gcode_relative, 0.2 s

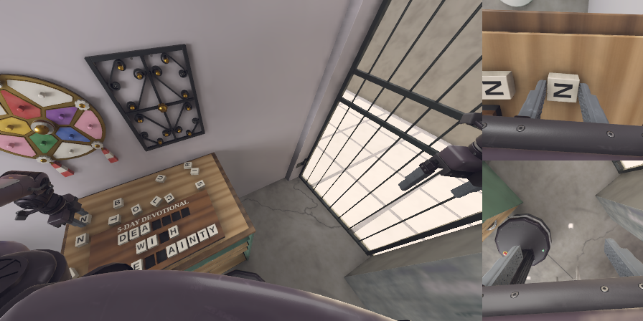R 402 -417 380, 0 0 -100, 0 -100 0, 110. L 273 720 38, 0 0 -100, 85 53 0, 42. Base. Camera 131 14 725, 64 10 -76, 16 -99 0

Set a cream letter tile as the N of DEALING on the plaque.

T2 G91 G1 X-0.1 Y-0.1 Z-0.4 A0.0 B0.0 C0.0 S27.6
